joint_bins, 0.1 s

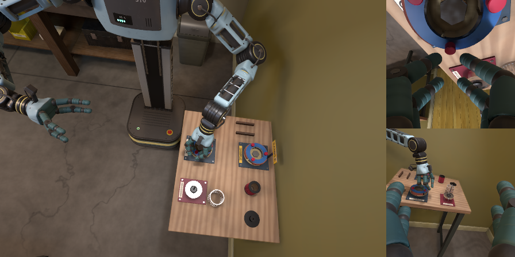R joints 75 59 -89 91 -3 49 151, 531 -101 307, 15 99 -7, 95 -12 29, 112, tips 19 -66 131, 19 66 131, -19 66 131, -19 -66 131. L joints 22 59 -34 106 58 -65 -84, 510 293 83, 38 -17 -91, 43 91 0, 21, tips 18 19 131, 19 -18 131, -19 -17 131, -19 17 131. Torso joints 763. Base. Camera 803 239 906, -44 4 -90, -10 99 9

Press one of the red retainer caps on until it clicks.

128 128 128 128 128 128 128 255 128 128 128 128 128 128 128 128 128 128 128 128 128 128 128 128 128 128 128 46 128 128 128 128 128 128 128 128 128 128 128 128 128 128 128 128
